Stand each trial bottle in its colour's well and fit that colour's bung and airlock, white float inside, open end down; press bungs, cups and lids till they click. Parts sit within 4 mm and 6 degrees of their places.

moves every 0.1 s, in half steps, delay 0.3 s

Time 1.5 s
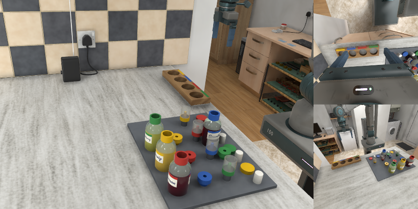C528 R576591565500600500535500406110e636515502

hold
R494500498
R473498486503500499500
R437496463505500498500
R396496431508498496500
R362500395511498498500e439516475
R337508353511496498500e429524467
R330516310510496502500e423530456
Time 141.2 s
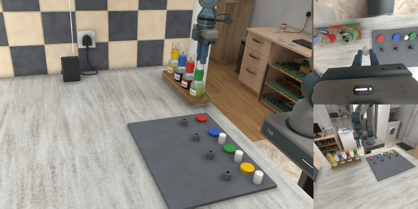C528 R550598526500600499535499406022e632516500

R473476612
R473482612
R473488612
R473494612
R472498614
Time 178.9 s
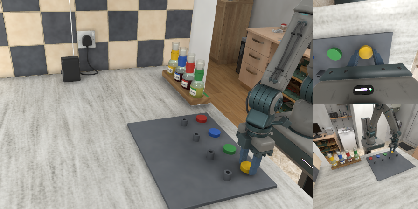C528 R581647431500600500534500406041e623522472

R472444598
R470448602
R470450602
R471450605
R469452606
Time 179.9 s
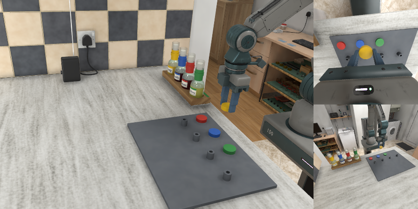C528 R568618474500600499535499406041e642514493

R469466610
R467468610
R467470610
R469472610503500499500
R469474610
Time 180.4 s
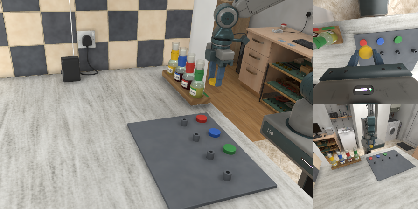C528 R560609501500600499535499406041e641514496

R467478611
R467480611
R469482612
R469482612
R468486614
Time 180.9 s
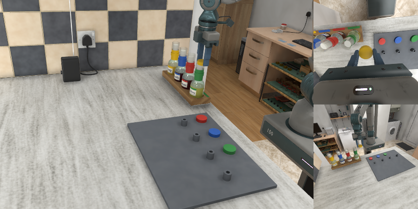C528 R552601530500600500535500406041e631516501

R466488613
R467490611
R467492611
R468494614
R468498614
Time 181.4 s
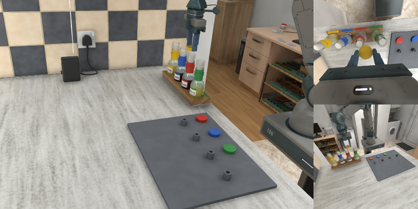C528 R544597559500600500535500406041e616523510

R468500614
R470506604
R473514590
R481522563
R490528533
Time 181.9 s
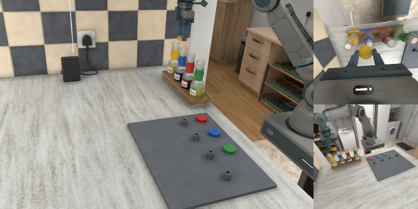C528 R535596587500600500535500406041e600538528

R496524509
R500516500
R501510498500498500500
hold
hold
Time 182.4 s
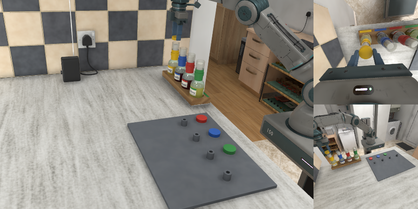C528 R531601602500600500535500406041e594551540

hold
R500502500
R500504500
R500506500
R500508500
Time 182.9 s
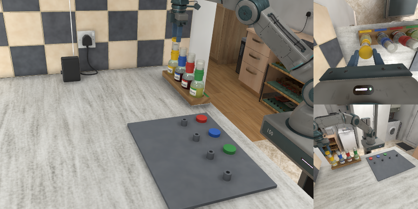C528 R531603601500600500536500407041e594550540

R500510500
R500510500
R500510500
R501510498
R501512498
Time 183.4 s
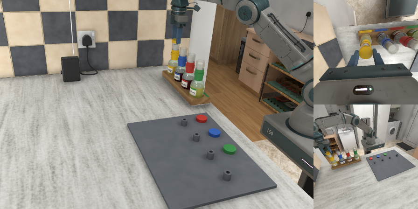C528 R531605601500600500536500407041e594550540

R498510499
R500510500
R500514500
R500520500
R500522500
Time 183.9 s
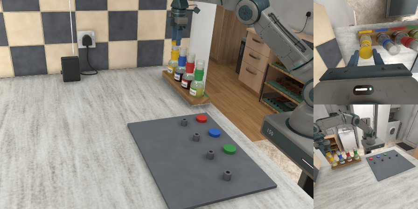C528 R531607601500600500536500407041e594550540

R499500502500500500500
hold
hold
R500502500
hold
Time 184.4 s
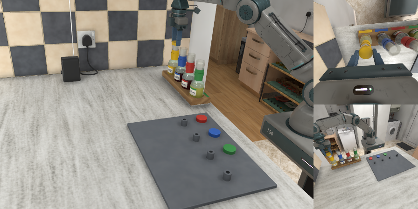C528 R531607601499600500536500407041e594550539

hold
R500502500501500498516
hold
hold
R500498500
hold
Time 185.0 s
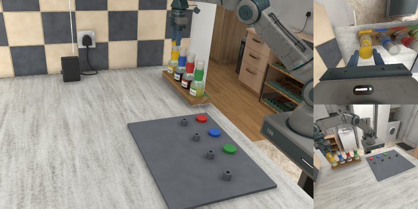C528 R531607601500600500536500407056e594550540

hold
R500482500
R501462496
R504444482
R510442463
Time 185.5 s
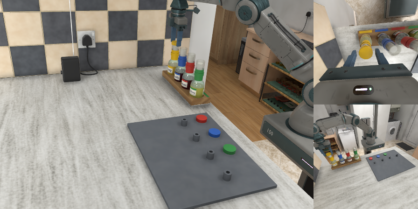C528 R531607601500600500536500407057e594550539

R518452430
R526472401
R530486385
R531494383
R530500385498502499500
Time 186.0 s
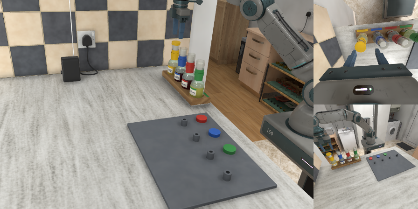C528 R533596594500600500536500407057e598543534

R530504385
R530508385
R528514385
R528520385
R528524386
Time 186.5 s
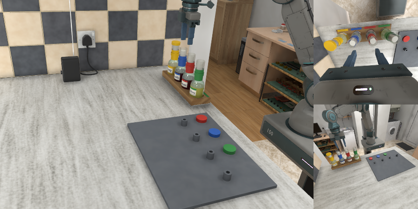C528 R541594565500600500535500406057e612525514

R529528389
R529532389
R529536389
R528542391500500500500
R527546395
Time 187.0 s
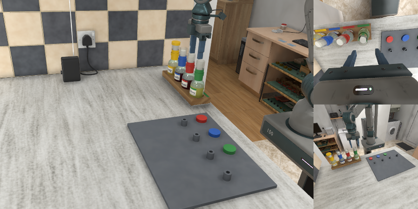C528 R548599536500600500535500406057e627518502

R526550397
R526554397
R525558398
R525560400
R524562402
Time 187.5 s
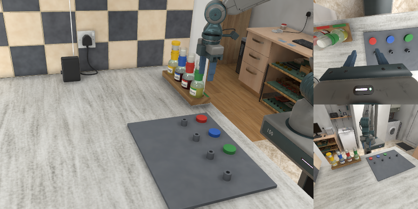C528 R555611508500600501535500406057e635515497

R522566412
R519570426
R510574457
R504576482
R501562498497500501500
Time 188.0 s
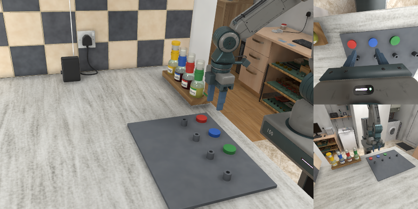C528 R562626483500600501534501406057e633516492

R500542500
R499524502
R500514500
hold
hold
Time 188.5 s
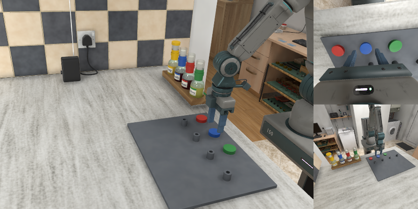C528 R563643477500600500534500406057e623519488

R500500500
hold
R500502500
R500512500
R500524500
R500526500
R502518501
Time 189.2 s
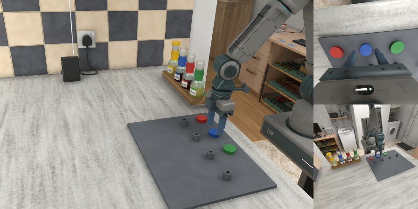C528 R563645477500600500534500406057e621520488

R502508501
hold
hold
hold
R500500500500500500460
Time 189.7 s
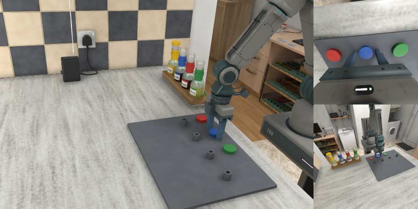C528 R564649477500600500534500406057e618521487

R500500500500500500460
R500500500500500500460
R500500500500500500490
R500490500500500500490
R500474500500500500490
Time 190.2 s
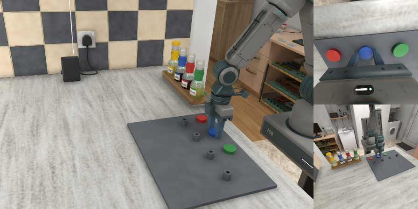C528 R564649477500600500534500406041e618521487

R499450504
R498424510
R493412529
R488412555
R481422578
R480426588
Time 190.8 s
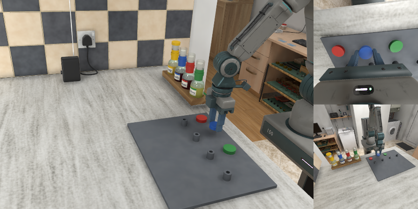C528 R563640478500600500534500406041e625518489

R479430590
R479434590
R478438594503500499500
R477442596
R478446599
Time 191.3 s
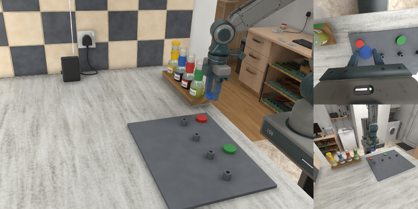C528 R559619496500600499535499406041e635515495

R477452602
R476458604
R475466606
R474472608500498500500
R474476610
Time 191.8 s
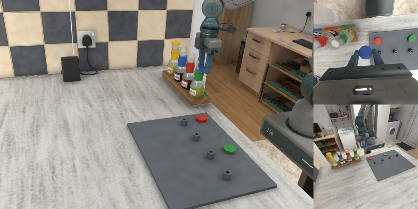C528 R553605521500600500535500406041e633516499

R473484612
R473490612
R473496612
R474500610
R477508602
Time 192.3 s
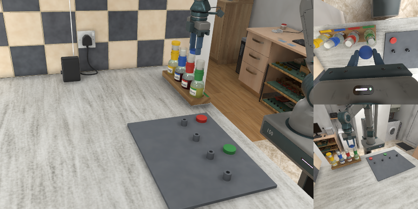C528 R546598549500600499536499407041e621520507

R480514588
R484518566
R489520541
R495518519
R500514506
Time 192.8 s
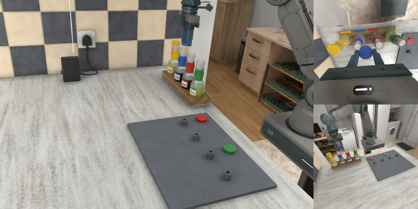C528 R540599576500600499536499407041e608530520

hold
R501502498
hold
hold
R500500500
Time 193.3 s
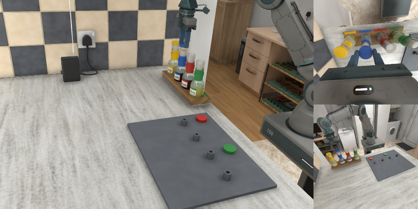C528 R539603581500600500536500407041e605533524

R500502500
R500504500
R500508500
R500510500
R500510500
R500510500
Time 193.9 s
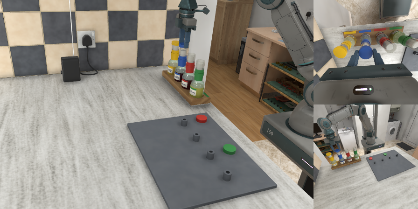C528 R538603581500600500536500407041e604533524

R500510500
R500512500
R500512500
R500510500
R500510500
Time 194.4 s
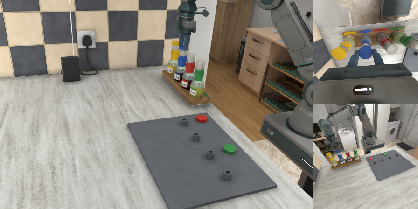C528 R538606581500600500536500407041e604533524

R500516500
R500520500
R500522500
R497502501500500500500
R498502499
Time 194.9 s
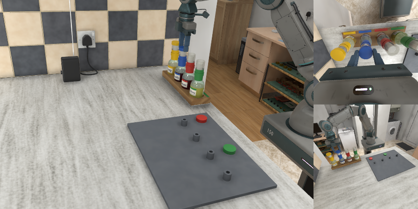C528 R539607581499600500536500407041e604533524

hold
hold
hold
hold
R500502500500500500516
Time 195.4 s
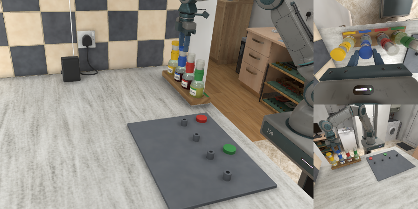C528 R539607581499600500536500407041e604533524

R500502500501500498500
hold
hold
hold
hold
R500480500
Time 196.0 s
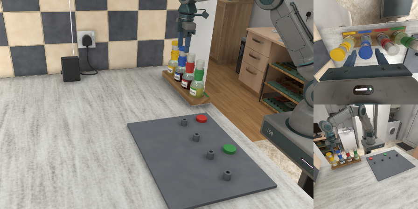C528 R538607581500600500536500407057e604534524

R501460496
R504442482
R508436460
R514442428
R520458401
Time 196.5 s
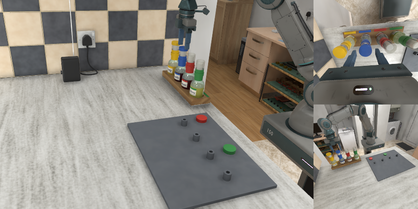C528 R539602581500600500536500407057e604533523

R523476387
R523488382
R523502382
R523514382498502499500
R523528387
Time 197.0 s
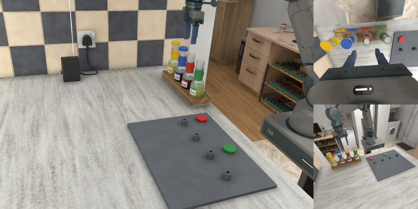C528 R543591559500600501536501407057e615524512

R521540393
R520552396
R518562400
R518570406
R517576410
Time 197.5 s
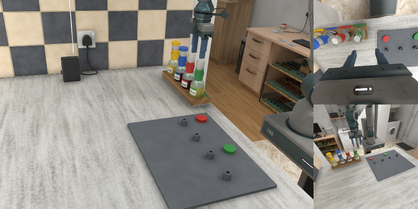C528 R549598530500600500535500406057e628517502

R516580412499500502500
R515582420
R510590444
R505596470
R502596490
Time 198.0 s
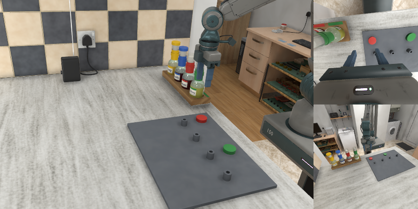C528 R554616507500600500535500406057e631516497

R501586496
R500564500
R500544500
R500524500
R500514500
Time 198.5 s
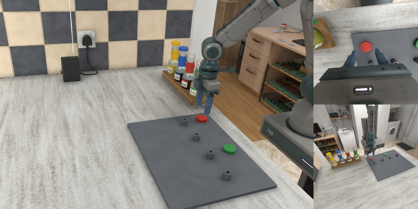C528 R555640501500600500534500406057e620520495

hold
hold
hold
R500512500
R500524500
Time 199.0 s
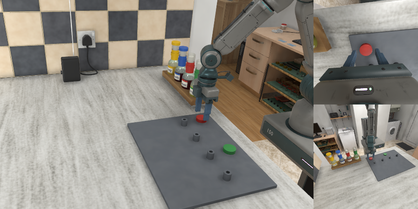C528 R555645501500600500534500406057e616522495

R500526500
R500516500
R500508500
hold
R500500500
hold
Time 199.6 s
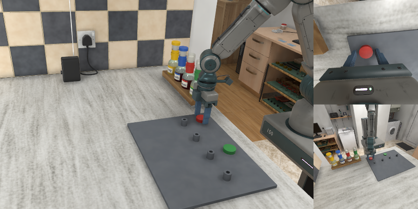C528 R555649501500600500534500406057e613523495

R500500500500500500460
R500500500500500500460
R500500500500500500460
R500498500500500500490
R500496500500500500490
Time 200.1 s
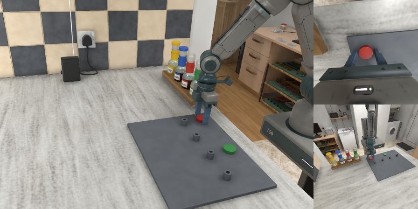C528 R555649501500600500534500406041e612524495

R500484500500500500490
R499464502
R500436506
R500414513
R497404531
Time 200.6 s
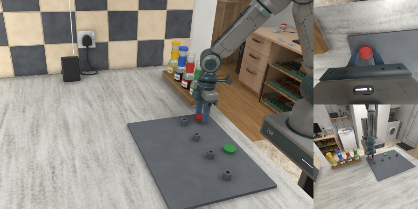C528 R555647501500600500534500406041e613523495

R494404549
R491408563
R492410567
R491410569
R490412571
